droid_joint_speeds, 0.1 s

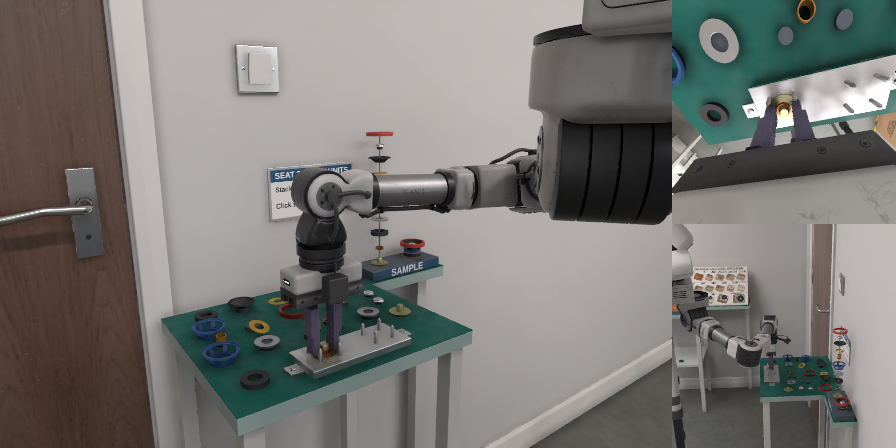R joints 66 79 -96 133 -102 93 -99, 585 13 29, 0 0 -100, -22 -98 0, 23. Torso joints 632. Base. Camera 121 467 354, 67 -70 -22, -73 -69 -2

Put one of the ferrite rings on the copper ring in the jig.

[-0.01, 0.09, 0.18, 0.04, 0.18, 0.08, 0.03, 0.70, 0.001, 0.000, 0.000, 0.00]
